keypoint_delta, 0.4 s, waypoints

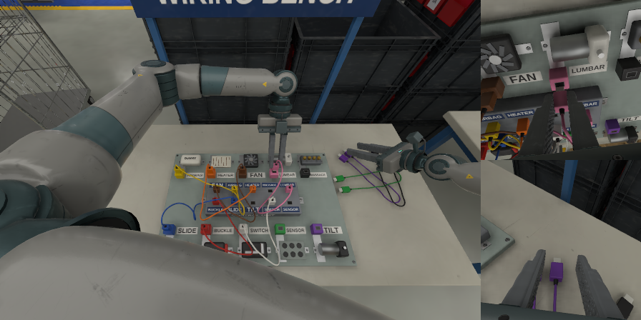R 441 606 437, -40 61 68, 86 0 51, 45. L 121 573 352, 1 86 -51, 100 0 1, 19. Base. Head 19 57. Camera 644, 0 84 54, 100 0 0

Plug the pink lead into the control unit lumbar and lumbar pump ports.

R500500500 L501511501480499497517499498 B500500500
